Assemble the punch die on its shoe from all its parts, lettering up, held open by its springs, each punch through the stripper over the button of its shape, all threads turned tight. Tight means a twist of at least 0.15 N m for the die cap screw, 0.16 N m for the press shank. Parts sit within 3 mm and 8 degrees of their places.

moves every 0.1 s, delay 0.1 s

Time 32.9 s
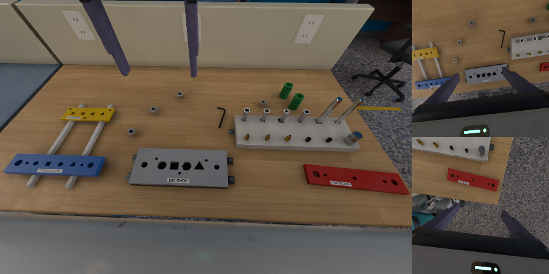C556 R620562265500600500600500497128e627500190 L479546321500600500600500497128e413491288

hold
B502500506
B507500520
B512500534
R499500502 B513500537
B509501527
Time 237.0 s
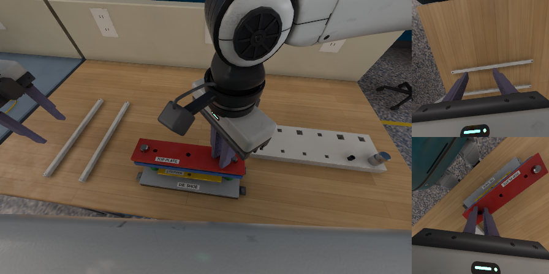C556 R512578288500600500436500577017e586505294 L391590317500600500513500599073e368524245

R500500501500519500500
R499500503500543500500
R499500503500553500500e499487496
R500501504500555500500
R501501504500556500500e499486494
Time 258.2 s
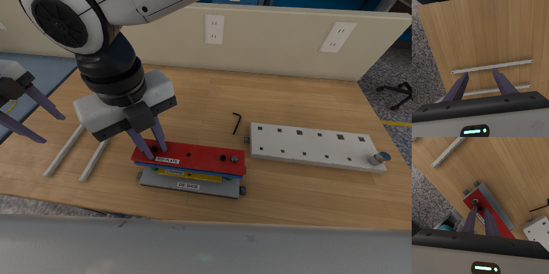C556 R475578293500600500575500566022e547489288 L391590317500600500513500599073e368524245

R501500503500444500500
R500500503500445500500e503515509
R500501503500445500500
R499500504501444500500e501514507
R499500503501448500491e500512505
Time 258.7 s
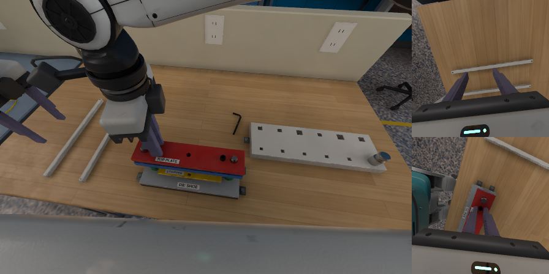C556 R475578294500600499481501598018e549498293 L391590317500600500513500599073e368524245

R499500502500466500500
hold
R501500499500518500500
R501500498500543500500e499487494
R501500497500554500500
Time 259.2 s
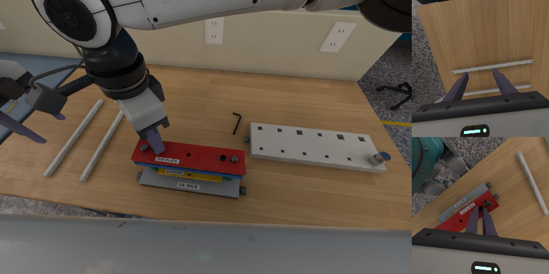C556 R475578295500600500452500588012e550499294 L391590317500600500513500599073e368524245

R501500497500556499497
R500500497500555499497e495484491
R499500497500555500497
R499500497500556500500e494483489
R498500498500552500506
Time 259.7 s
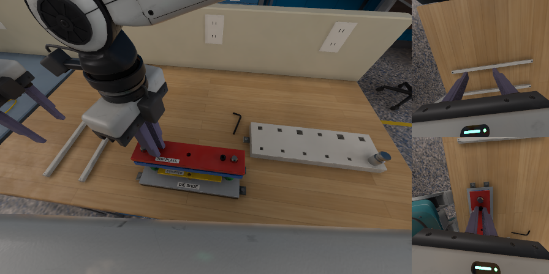C556 R475578293500600500553501585012e547491289 L391589317500600500513500599073e368524245

R499500499500535500500
R500500500500512500500
R501500501500482499500e501504503
R502500503500457500500
R502500503500446500500e506515511
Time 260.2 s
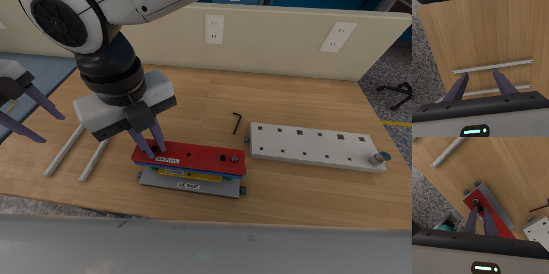C556 R475578293500600500569500572018e548491289 L391590317500600500513500599073e368524245

R502500503500444500500
R500500503500444500500e503514508
R500501504500445500500
R499500503501445500500
R499500503501448500491e500512505
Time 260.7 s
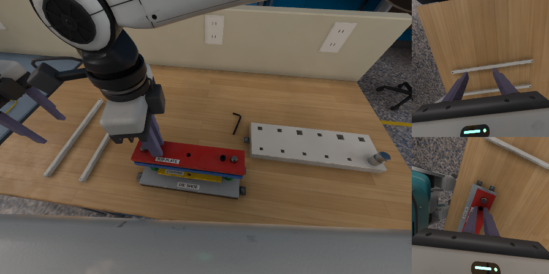C556 R475578295500600500471500596018e549500294 L391590317500600500513500599073e368524245

R499500502500465500500
R499500501500488500500
R501500499500518500500
R502500497500543500500e500488495
R501500497500554500500
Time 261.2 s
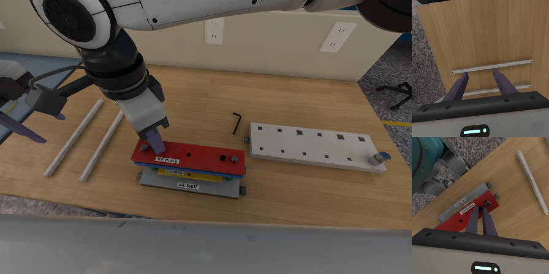C556 R475578295500600500452500588012e549500294 L391590317500600500513500599073e368524245

R500500497500555500500e497484492
R500500497500555500500
R499500497500556500500e495484490
R498500497500556500500
R498500498500552500510e493485490
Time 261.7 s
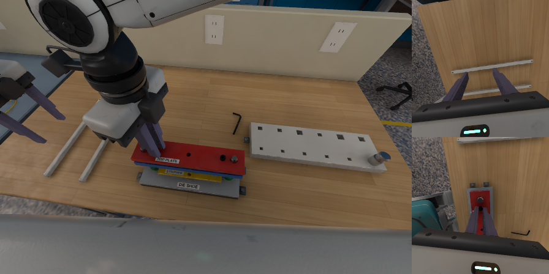C556 R475578293500600500553500585012e547491289 L391590317500600500513500599073e368524245

R499500499500534500505
R500500500500512500500
R501500502500482500500
R502500503500457500500e506512509
R502500503500446500500
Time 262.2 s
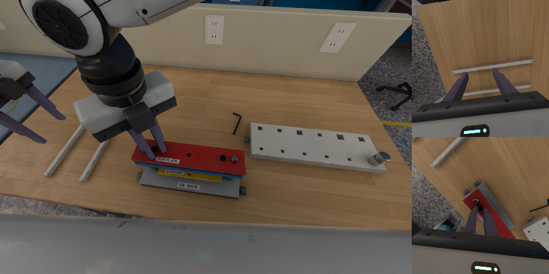C556 R475578293500600500569500573017e547491289 L391590317500600500513500599073e368524245

R501500503500445500500e505515509
R500500503500445500500
R500500503500445500500e502515507
R500500503500445500500
R499500503500448500491e500511505
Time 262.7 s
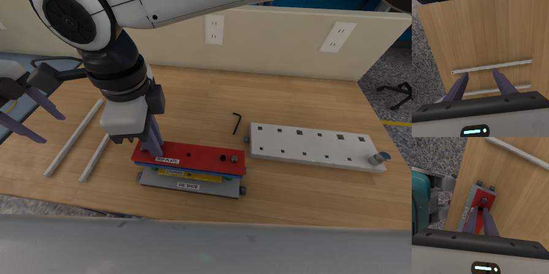C556 R475578295500600500471500596017e550500294 L391590317500600500513500599073e368524245

R499500502500465500500
R499500501501484500500
R499501500501495500500
R500501500500499500500
hold
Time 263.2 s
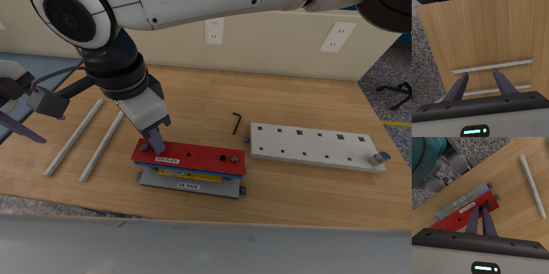C556 R475578295500600500432500574012e549502295 L391590317500600500513500599073e368524245

hold
hold
hold
R500501498500523500500
R501501497500547500500
R501501497500555500500e499485493
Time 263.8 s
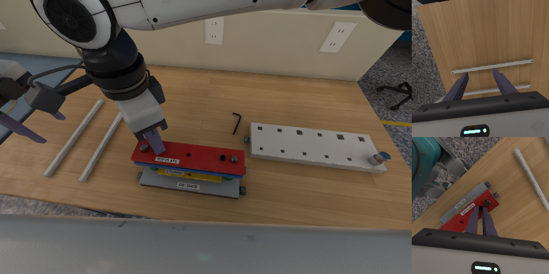C556 R475578295500600500452500588012e549501295 L391590317500600500513500599073e368524245

R500501497500556500500
R499501497500556500500e496485492
R499500497500556500500
R498500497500555500500e494483489
R498500498500552500510
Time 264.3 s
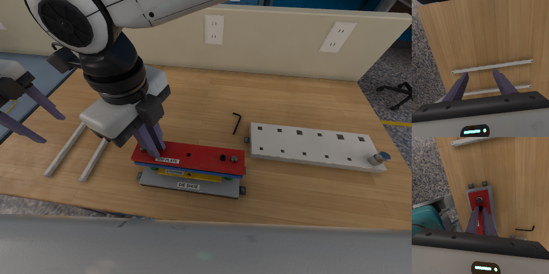C556 R475578293500600500562500579012e547491289 L391590317500600500513500599073e368524245

R498500499500535500506
R500500501500512500500
R501500502500482500500e502504503
R502500502500457500500
R502500502500446500500e506515510
